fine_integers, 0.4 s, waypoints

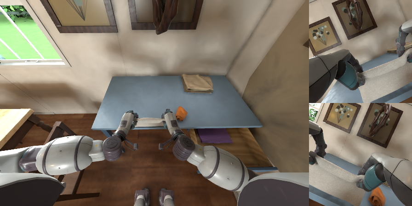R 468 -66 940, 56 21 -80, 82 1 58, 11, tips 20 44 154, 29 69 156, 6 82 153. L 467 127 942, 57 -20 -79, -81 -1 -59, 8, tips 23 -42 153, 30 -70 154, 6 -70 153. Base. Head 0 50. Camera 104 0 1544, 64 0 -77, 0 -100 0
46780,-6604,93981,18570,20064,8167,1124,2024,4389,15374,2898,6900,15559,595,8206,15318,46680,12745,94249,-18692,19788,-8152,761,2265,-4194,15292,3000,-6964,15415,558,-7027,15316,0,0,0,-13,8727

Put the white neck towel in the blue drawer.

45780,-6602,96381,19389,20673,7371,0,2331,6298,14750,2873,5355,14984,589,8292,15325,45680,12746,96649,-19426,20348,-7399,19,2298,-5659,14768,2967,-5896,14997,580,-6741,15190,-7,0,-4,127,8713
